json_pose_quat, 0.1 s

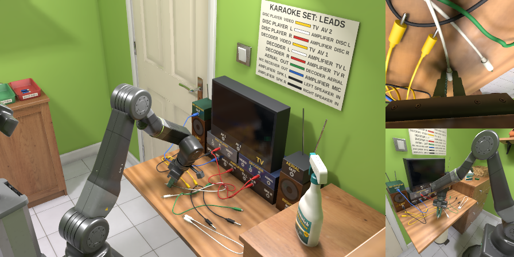R 527 66 816, -13 42 -90, -96 -28 0, 10. Base. Camera -393 -850 1822, 66 57 -49, 65 -76 -1
{"arm": {"position": [0.527, 0.066, 0.816], "rotation": [0.134, -0.780, 0.583, 0.182], "gripper": 0.010}, "base": [0.000, 0.000, 0.000]}

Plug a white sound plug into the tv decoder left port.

{"arm": {"position": [0.527, 0.066, 0.824], "gripper": 0.000}}
